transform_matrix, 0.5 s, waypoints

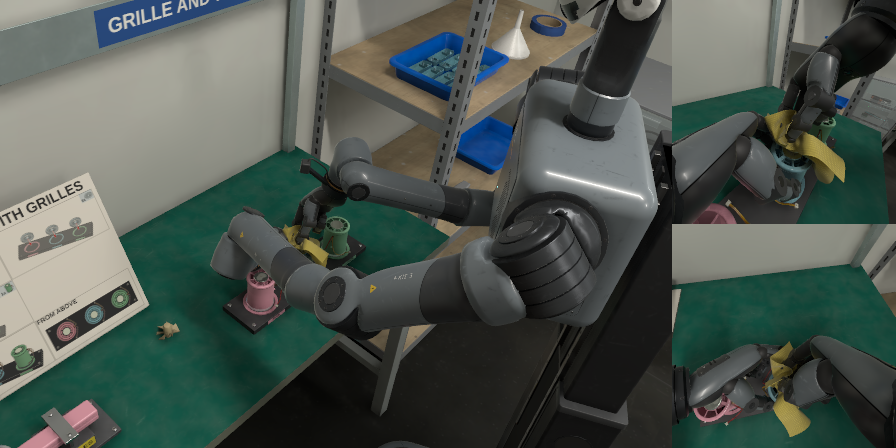R 476 -164 118, 7 62 -78, 47 -71 -52, 0, tips 21 53 117, 25 66 125, 6 47 123, -14 43 56. L 482 -161 66, -62 -35 -70, -49 87 0, 48, tips 17 -16 123, 27 -81 125, 6 -79 124, -13 -40 64. Camera 221 815 1042, 14 -75 -65, -96 -27 10
right matrix: 0.882 0.467 0.068 0.476 0.329 -0.712 0.620 -0.164 0.338 -0.524 -0.782 0.118; gripper: 0.000; thumb: 0.021 0.053 0.117; index: 0.025 0.066 0.125; middle: 0.006 0.047 0.123; ring: -0.014 0.043 0.056
left matrix: -0.608 -0.494 -0.622 0.482 -0.346 0.869 -0.353 -0.161 0.715 0.001 -0.699 0.066; gripper: 0.048; thumb: 0.017 -0.016 0.123; index: 0.027 -0.081 0.125; middle: 0.006 -0.079 0.124; ring: -0.013 -0.040 0.064

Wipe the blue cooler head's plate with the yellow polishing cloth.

right matrix: 0.881 0.467 0.068 0.476 0.296 -0.660 0.690 -0.159 0.368 -0.588 -0.720 0.113; thumb: 0.020 0.061 0.113; index: 0.024 0.050 0.120; middle: 0.006 0.039 0.118; ring: -0.013 0.043 0.056
left gripper: 0.033; thumb: 0.018 -0.043 0.117; index: 0.026 -0.065 0.123; middle: 0.006 -0.065 0.122; ring: -0.013 -0.040 0.059
